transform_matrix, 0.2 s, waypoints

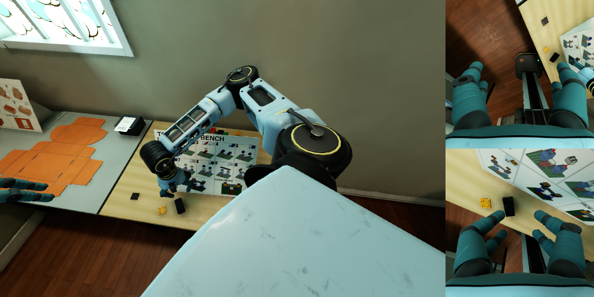R 360 -121 935, -1 -1 -100, -51 -86 2, 45, tips 19 -31 131, 19 30 131, -19 30 131, -19 -30 131. L 458 153 1182, 0 0 -100, 0 -100 0, 112, tips 19 66 131, 19 -66 131, -19 -66 131, -19 66 131. Base. Head -52 54. Camera 99 -58 1483, 36 -46 -81, -79 -62 0
right matrix: 0.858 -0.513 -0.012 0.360 -0.513 -0.858 -0.012 -0.121 -0.004 0.017 -1.000 0.935; gripper: 0.045; thumb: 0.019 -0.031 0.131; index: 0.019 0.030 0.131; middle: -0.019 0.030 0.131; ring: -0.019 -0.030 0.131
left matrix: 1.000 0.000 -0.002 0.458 0.000 -1.000 0.001 0.153 -0.002 -0.001 -1.000 1.182; gripper: 0.112; thumb: 0.019 0.066 0.131; index: 0.019 -0.066 0.131; middle: -0.019 -0.066 0.131; ring: -0.019 0.066 0.131
base: 0.000 0.000 0.000
head: -0.906 0.942

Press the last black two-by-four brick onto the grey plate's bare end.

right matrix: 0.888 -0.460 0.001 0.361 -0.460 -0.888 -0.002 -0.090 0.002 0.002 -1.000 0.881; gripper: 0.044; middle: -0.019 0.031 0.131; ring: -0.019 -0.031 0.131
left matrix: 1.000 0.001 -0.002 0.458 0.001 -1.000 0.000 0.152 -0.002 0.000 -1.000 1.182
base: -0.001 0.000 0.000
head: -0.904 0.941
